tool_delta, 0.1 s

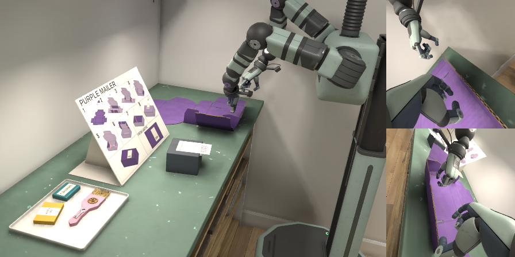R 304 601 1796, 3 100 0, -92 3 -38, 30, tips 13 10 91, 13 69 91, 5 36 63, -8 34 55. L 220 646 1643, 1 100 0, -24 0 -97, 8, tips 14 -23 91, 15 -50 92, 5 -36 62, -9 -34 56. Base. Camera 699, 3 41 91, 100 -7 0

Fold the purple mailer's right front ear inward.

R501463511503500514499t500500500i500500500m500500500r500501500 L503494532500500502494t500496500i500505500m500500500r500501499 B500500500
